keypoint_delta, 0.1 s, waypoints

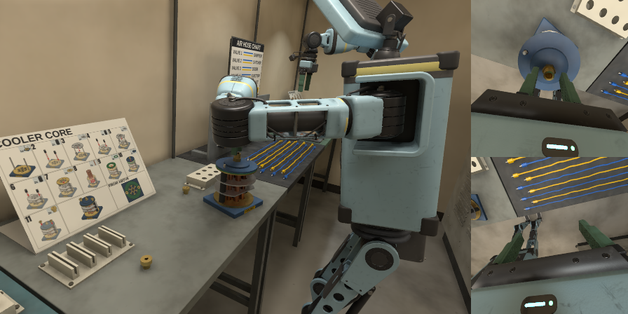R 329 88 1330, 0 100 0, 46 0 89, 110. L 30 285 916, 0 100 0, 33 0 94, 42. Base. Camera 493, 3 32 95, 100 -9 0

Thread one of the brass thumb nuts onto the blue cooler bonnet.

R500500500500500500500500500 L440480510490500503510500497 B500500500
